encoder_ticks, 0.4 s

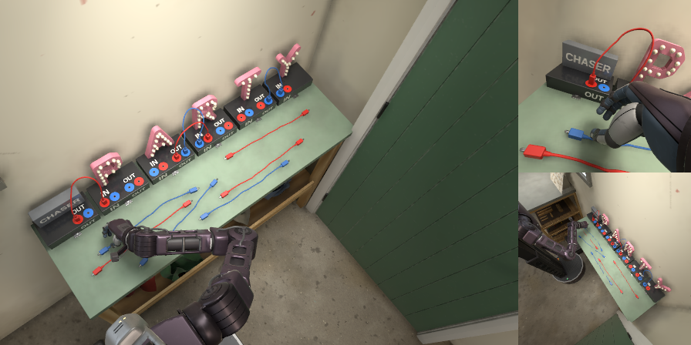R joints 27 38 -51 121 14 -67 79, 468 -53 924, 13 41 -90, 99 -15 7, 22, tips 13 22 104, 20 57 106, 5 56 106, -8 34 55, -18 33 50. Torso joints 744. Base. Camera -17 -51 2285, 26 -34 -90, -62 -78 11
2351,2481,1465,3419,2208,1281,2949,22,13,22,104,20,57,106,5,56,106,-8,34,55,-18,33,50,744,0,0,2048

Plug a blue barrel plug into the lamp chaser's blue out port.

2391,2485,1423,3383,2256,1312,2850,22,13,22,105,20,57,106,5,57,105,-8,34,55,-18,33,50,744,0,0,2048
